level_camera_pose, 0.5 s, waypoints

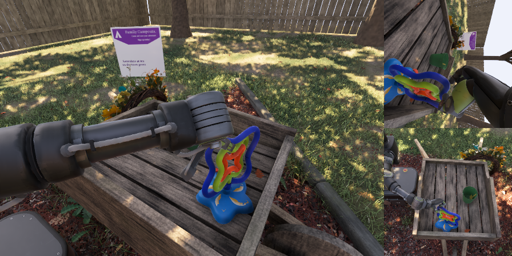R 66 302 391, 60 75 29, -46 2 89, 19, tips 18 27 98, 20 74 98, 6 50 71, -12 46 64, -26 44 58. Camera 939, -2 56 83, 100 3 0
R517576348560575529454502589019t500500500i500500500m500500500r500500500l500500500

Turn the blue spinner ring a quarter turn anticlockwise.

R517576347559575532451501587020t500499500
